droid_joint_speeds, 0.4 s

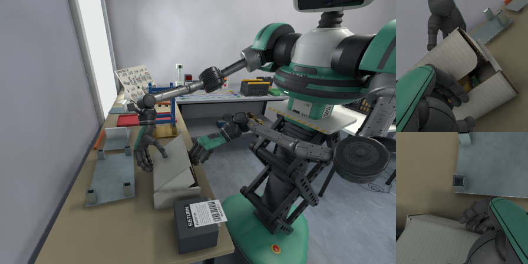R joints 61 22 -49 47 76 -70 50, 612 -111 103, -35 73 -59, 72 -20 -67, 64, tips 15 7 124, 21 87 126, 4 86 126, -13 88 122, -27 88 109. L joints 47 18 -84 101 -7 -71 76, 449 -91 75, 27 -7 -96, -93 24 -28, 22, tips 15 -29 124, 21 -65 125, 4 -67 126, -12 -65 122, -28 -67 109. Torso joints 285. Base. Camera 735 396 501, -44 -77 -47, -88 48 4

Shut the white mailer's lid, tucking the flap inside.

[0.00, 0.00, 0.00, -0.01, 0.00, 0.00, 0.00, 0.33, 0.000, 0.000, 0.000, 0.000, 0.000, 0.000, 0.000, 0.000, 0.000, 0.000, 0.000, 0.000, 0.000, 0.000, 0.003, 0.01, -0.01, 0.03, 0.00, 0.07, -0.02, -0.04, 0.76, 0.000, 0.000, 0.000, 0.000, 0.000, 0.000, 0.000, 0.003, -0.001, 0.000, 0.000, 0.000, 0.000, 0.000, 0.000, 0.000, 0.000, 0.000, 0.000]
